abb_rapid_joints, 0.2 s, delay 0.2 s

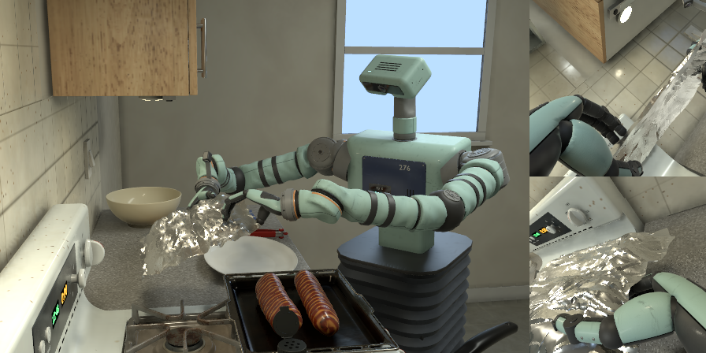R joints 32 67 -10 108 93 -59 125, 564 -268 174, 36 91 -23, 72 -42 -55, 56, tips 55 5 96, 18 72 105, 3 73 105. L joints 85 21 -46 48 131 -41 -46, 672 -101 217, 28 -63 -72, -27 67 -69, 31, tips 13 -16 104, 18 -60 105, 4 -59 105. Torso joints 257. Camera 1599 646 562, -79 -57 -20, -59 81 1
T_ROB_R: MoveAbsJ [32.2,67.5,-10.5,107.9,92.8,-58.9,124.7], vmax, fine, tool0;
T_ROB_R: g_MoveTo 55.7;
T_ROB_R: Set_thumb [55.1,4.6,95.8];
T_ROB_R: Set_index [18.3,72.3,105.3];
T_ROB_R: Set_middle [3.5,73.5,105.0];
T_ROB_L: MoveAbsJ [85.0,20.5,-45.6,47.5,130.7,-41.2,-45.6], vmax, fine, tool0;
T_ROB_L: g_MoveTo 30.7;
T_ROB_L: Set_thumb [12.9,-16.4,104.1];
T_ROB_L: Set_index [17.8,-60.2,105.0];
T_ROB_L: Set_middle [3.7,-59.3,105.2];
Set_torso [256.6];

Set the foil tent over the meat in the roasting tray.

T_ROB_R: MoveAbsJ [42.1,59.9,-19.0,111.1,80.8,-64.4,138.6], vmax, fine, tool0;
T_ROB_R: g_MoveTo 55.9;
T_ROB_R: Set_thumb [52.2,4.4,97.0];
T_ROB_R: Set_index [18.7,72.2,105.3];
T_ROB_R: Set_middle [3.5,73.6,105.0];
T_ROB_L: MoveAbsJ [80.2,29.6,-41.8,54.0,132.7,-46.8,-44.2], vmax, fine, tool0;
T_ROB_L: g_MoveTo 27.9;
T_ROB_L: Set_thumb [12.8,-17.4,103.1];
T_ROB_L: Set_index [17.8,-58.9,104.6];
T_ROB_L: Set_middle [3.7,-57.4,104.2];
Set_torso [255.7];
